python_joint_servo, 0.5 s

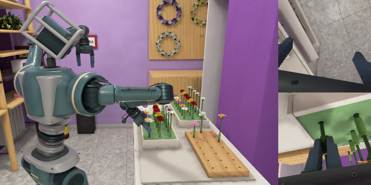R joints 87 45 -114 121 47 -97 137, 427 -274 110, 36 -51 -78, 81 58 -1, 10. L joints 140 39 -104 100 131 -102 60, 373 165 465, 0 0 -100, 0 100 0, 110. Torso joints 492. Base. Camera -521 -838 639, 80 54 -26, 55 -83 0
right.servo_j([1.519, 0.790, -1.996, 2.105, 0.818, -1.687, 2.385])
right.gripper.move(0.010)
left.servo_j([2.446, 0.681, -1.819, 1.742, 2.284, -1.777, 1.052])
left.gripper.move(0.110)
torso.move(0.492)
base.move(0.000, 0.000, 0.000)

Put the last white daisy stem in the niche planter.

right.servo_j([1.453, 0.767, -2.027, 2.049, 0.759, -1.635, 2.409])
right.gripper.move(0.000)
left.servo_j([2.443, 0.674, -1.819, 1.731, 2.284, -1.780, 1.048])
torso.move(0.491)
